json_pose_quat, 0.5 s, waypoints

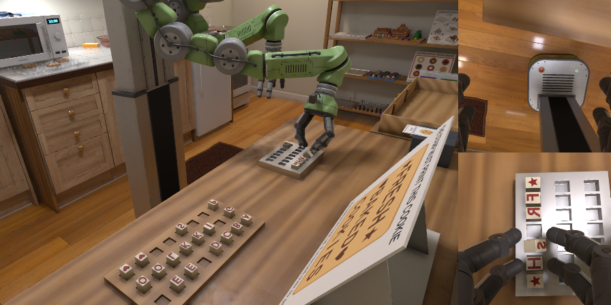R 576 -94 60, -8 -47 -88, -99 16 0, 24, tips 18 -20 147, 18 20 147, -18 20 146, -18 -20 146. L 343 182 127, 0 0 -100, 0 -100 0, 126, tips 18 74 147, 18 -74 147, -18 -74 147, -18 74 147. Base. Camera 773 -978 486, -42 78 -46, 89 46 -2
{"right": {"position": [0.576, -0.094, 0.060], "rotation": [0.186, 0.628, -0.739, 0.157], "gripper": 0.024, "thumb": [0.018, -0.020, 0.147], "index": [0.018, 0.020, 0.147], "middle": [-0.018, 0.020, 0.146], "ring": [-0.018, -0.020, 0.146]}, "left": {"position": [0.343, 0.182, 0.127], "rotation": [0.000, 1.000, 0.000, -0.001], "gripper": 0.126, "thumb": [0.018, 0.074, 0.147], "index": [0.018, -0.074, 0.147], "middle": [-0.018, -0.074, 0.147], "ring": [-0.018, 0.074, 0.147]}, "base": [0.000, 0.000, 0.000]}

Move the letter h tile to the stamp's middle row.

{"right": {"position": [0.577, -0.094, 0.044], "rotation": [0.183, 0.628, -0.740, 0.158], "gripper": 0.012, "thumb": [0.018, -0.013, 0.147], "index": [0.018, 0.014, 0.147], "middle": [-0.018, 0.014, 0.147], "ring": [-0.018, -0.014, 0.147]}, "left": {"position": [0.344, 0.182, 0.127], "rotation": [0.000, 1.000, 0.000, 0.000]}}
